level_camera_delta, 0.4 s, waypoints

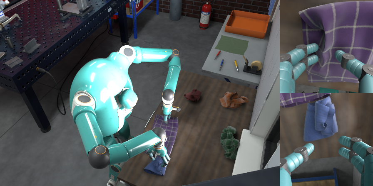R 47 1166 666, 1 100 -1, 87 -1 -50, 44, tips 0 -31 146, 12 30 147, -12 30 147. L 127 1279 1042, 0 100 0, -31 0 -95, 29, tips 0 24 145, 12 -22 147, -12 -22 147. Base. Camera 2078, -3 70 71, 100 4 0

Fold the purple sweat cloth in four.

Rt500500500i500500500m500500500 L501500504500500500512t500506500i500493500m500493500 B500500500
